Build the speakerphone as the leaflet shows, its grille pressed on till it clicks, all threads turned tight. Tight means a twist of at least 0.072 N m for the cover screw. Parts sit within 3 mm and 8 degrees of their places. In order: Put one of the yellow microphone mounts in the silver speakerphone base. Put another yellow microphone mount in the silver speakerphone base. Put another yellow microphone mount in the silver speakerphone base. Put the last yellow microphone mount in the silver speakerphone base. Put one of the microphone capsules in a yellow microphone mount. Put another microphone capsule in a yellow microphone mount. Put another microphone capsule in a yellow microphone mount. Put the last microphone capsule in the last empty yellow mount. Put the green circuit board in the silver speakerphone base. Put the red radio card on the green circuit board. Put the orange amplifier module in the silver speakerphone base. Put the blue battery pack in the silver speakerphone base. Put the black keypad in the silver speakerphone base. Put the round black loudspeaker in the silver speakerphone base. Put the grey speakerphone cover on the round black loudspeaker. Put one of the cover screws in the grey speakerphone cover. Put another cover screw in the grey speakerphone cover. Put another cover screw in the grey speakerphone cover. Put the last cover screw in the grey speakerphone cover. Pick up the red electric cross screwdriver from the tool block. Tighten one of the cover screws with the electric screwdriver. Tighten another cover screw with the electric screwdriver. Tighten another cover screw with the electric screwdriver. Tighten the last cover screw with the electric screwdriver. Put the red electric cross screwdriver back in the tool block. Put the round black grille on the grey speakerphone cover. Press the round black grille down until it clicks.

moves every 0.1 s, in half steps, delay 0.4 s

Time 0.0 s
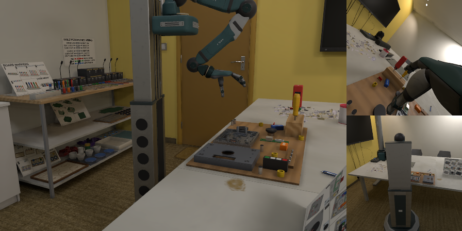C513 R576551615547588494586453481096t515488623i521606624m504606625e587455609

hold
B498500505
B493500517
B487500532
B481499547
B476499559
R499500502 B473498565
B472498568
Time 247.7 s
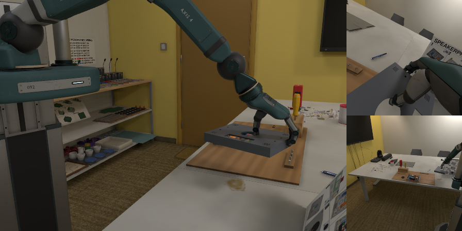C513 R568560439510595528585506448077t517502625i523596626m506592625e471451448

R497498500 B493500428
B493501424
B493501421
B492501420
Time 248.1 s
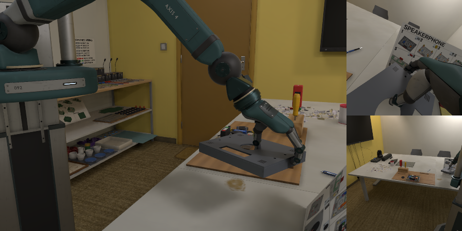C513 R558560407515595526574506433077t517502625i523596626m506592625e465451434

B492501419
B492501417
B492501416
B492501417
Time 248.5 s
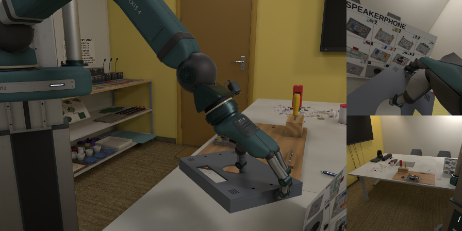C513 R537560371521595522556506418077t516502625i523596626m506592625e453451419

B492501418
B492501420
B493501422
B493501425
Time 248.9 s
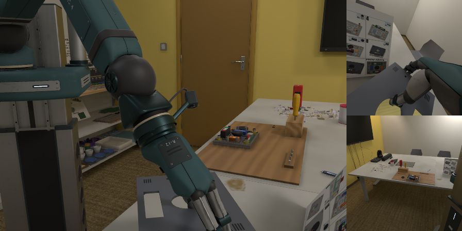C513 R505560338526595516534506406077t516502625i523596626m506592625e436451406

B493501429
B494501433
B494501437
R500498500 B495501442
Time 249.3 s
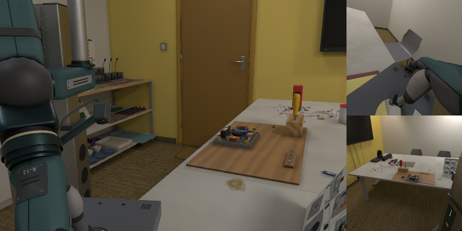C513 R468560315529595509510506401077t516502625i523595626m506592625e417451397

Rt501533497m500483498 B495500448
R502498501 B496500453
B496500459
B497500465
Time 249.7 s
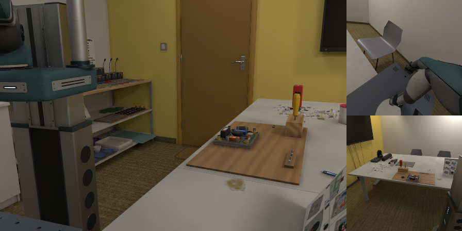C513 R433560303530595503490506401077t516502625i523595626m506592625e400451394

B497500472
R502498501 B498500480
B499500487
R503498500 B500500494
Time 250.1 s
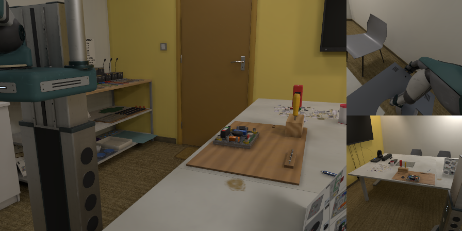C513 R409560299530595499476506403077t515502625i524595626m506592625e387451394

B499500498
B495500500
B491500500
B487500501
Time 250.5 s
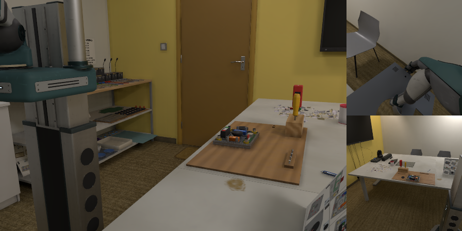C513 R399560298530595497471506405077t515502625i524595626m506592625e382451394

B483500501
B478500501
B474500501
B470500501
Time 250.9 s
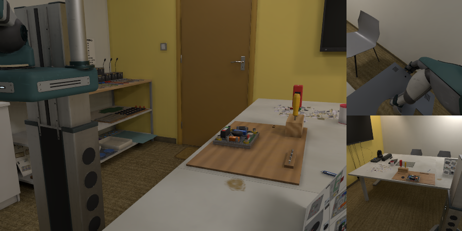C513 R400560301530595497471506405077t515502625i524595626m506592625e383451396

B467500500
B463500500
B459500500
B456500500
